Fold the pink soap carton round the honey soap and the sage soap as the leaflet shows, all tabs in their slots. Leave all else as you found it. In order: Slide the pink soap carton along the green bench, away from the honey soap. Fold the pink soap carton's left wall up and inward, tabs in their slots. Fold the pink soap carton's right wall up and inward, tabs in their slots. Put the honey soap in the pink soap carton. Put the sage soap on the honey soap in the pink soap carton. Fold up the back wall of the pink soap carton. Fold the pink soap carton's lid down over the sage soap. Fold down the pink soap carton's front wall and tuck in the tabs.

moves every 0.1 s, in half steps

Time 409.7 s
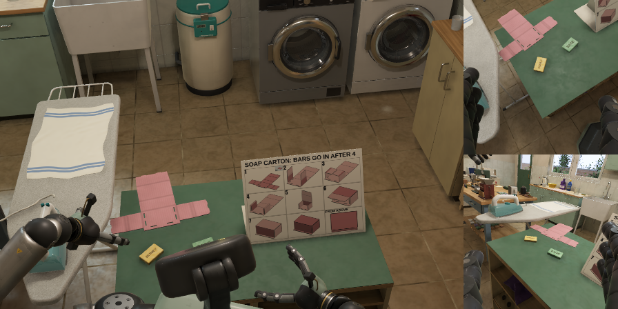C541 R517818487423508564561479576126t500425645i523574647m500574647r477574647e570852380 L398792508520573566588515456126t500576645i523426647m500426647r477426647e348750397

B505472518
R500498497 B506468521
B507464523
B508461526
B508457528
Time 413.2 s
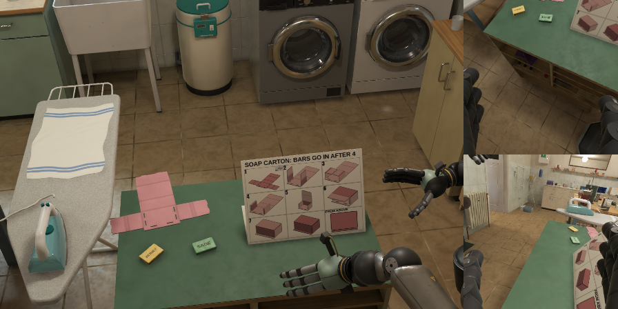C541 R616818561407508465464479591126t500425645i523574647m500574647r477574647e734852554 L538792469453573550582516554126t500576645i523426647m500426647r477426647e610750369

B509456529
B508459527
B507464524
B506468521
B505471519
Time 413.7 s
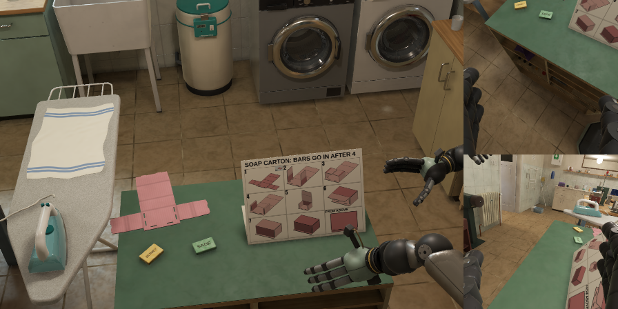C541 R620818572411508456455479587126t500425645i523574647m500574647r477574647e738852577 L552792473448573545577516562126t500576645i523426647m500426647r477426647e633750381

B505475517
B504479514
B503483510
B502487508
B501493505
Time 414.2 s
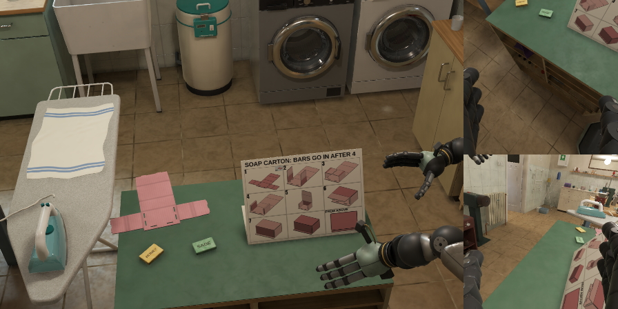C541 R621818578413508452451479585126t500425645i523574647m500574647r477574647e740852589 L558792476446573543574516566126t500576645i523426647m500426647r477426647e644750388

B501497502
B501497502
B501494504
B502489508
B504484511
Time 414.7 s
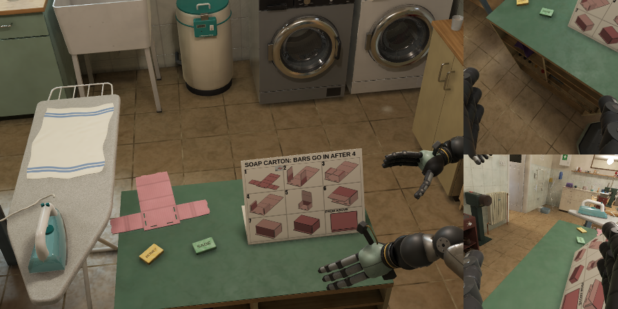C541 R621818579414508450450479584126t500425645i523574647m500574647r477574647e740852592 L560792475446573542573515567126t500576645i523426647m500426647r477426647e647750390

B506479515
B507475518
B508470521
B509466524
B511462527
